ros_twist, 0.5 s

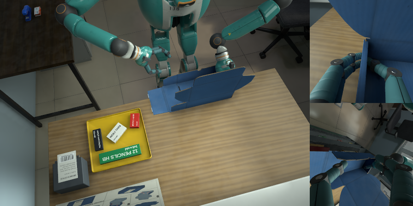R 373 -160 915, 0 74 -67, -48 59 65, 66, tips 0 -42 145, 12 41 147, -12 41 147. L 533 132 815, 79 11 -60, 10 -99 -5, 3, tips 0 17 143, 12 -3 145, -12 -3 146. Base. Camera 1038 -294 1774, -48 5 -88, 22 97 -6

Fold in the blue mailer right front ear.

right_twist: {linear: {x: -0.068, y: 0.057, z: -0.057}, angular: {x: 0.00, y: 0.01, z: -0.05}}
right_gripper: {position: 0.067}
right_thumb: {thumb_x: 0.000, thumb_y: 0.000, thumb_z: 0.000}
right_index: {index_x: 0.000, index_y: 0.000, index_z: 0.000}
right_middle: {middle_x: 0.000, middle_y: 0.000, middle_z: 0.000}
left_twist: {linear: {x: 0.000, y: 0.000, z: 0.000}, angular: {x: 0.00, y: 0.00, z: 0.00}}
left_gripper: {position: 0.000}
left_thumb: {thumb_x: 0.000, thumb_y: 0.000, thumb_z: 0.000}
left_index: {index_x: 0.000, index_y: 0.000, index_z: 0.000}
left_middle: {middle_x: 0.000, middle_y: 0.000, middle_z: 0.000}
cmd_vel: {linear: {x: 0.000, y: 0.000}, angular: {z: 0.000}}
